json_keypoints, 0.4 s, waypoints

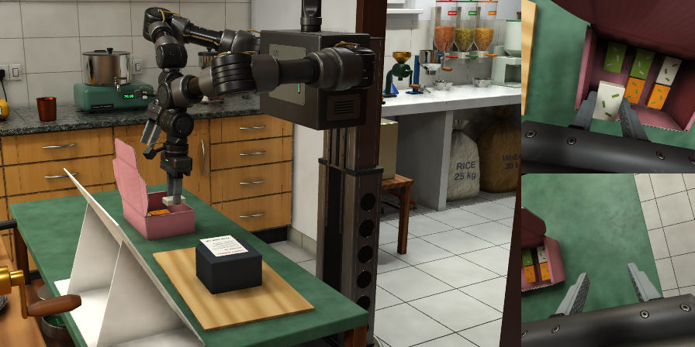R 491 -261 187, 42 0 -91, 0 -100 0, 60. L 531 71 95, 7 0 -100, 1 -100 0, 35. Base. Camera 1121 1677 618, -46 -85 -26, -88 47 0
{"right": {"points": [440.3, -261.5, 295.4, 490.9, -221.4, 186.6, 490.9, -301.4, 186.5]}, "left": {"points": [522.7, 71.0, 214.8, 531.4, 43.2, 95.2, 531.0, 98.3, 95.1]}, "base": [0.0, 0.0, 0.000]}

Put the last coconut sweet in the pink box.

{"right": {"points": [439.9, -262.4, 295.4, 490.5, -222.2, 186.7, 490.4, -302.2, 186.5]}, "left": {"points": [523.9, 70.8, 166.2, 532.7, 45.1, 46.6, 532.3, 96.1, 46.5]}, "base": [0.0, 0.0, -0.002]}
